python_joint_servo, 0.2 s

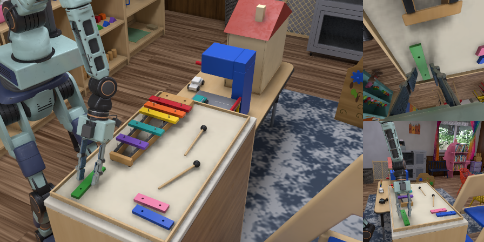R joints 3 48 3 119 96 -28 -30, 474 -120 36, 15 -43 -89, 94 33 0, 42. Torso joints 385. Camera 1306 -585 888, -56 59 -58, 73 69 0
arm.servo_j([0.050, 0.832, 0.060, 2.078, 1.683, -0.495, -0.517])
arm.gripper.move(0.042)
torso.move(0.385)

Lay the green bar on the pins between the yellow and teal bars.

arm.servo_j([0.048, 0.837, 0.058, 2.076, 1.676, -0.493, -0.510])
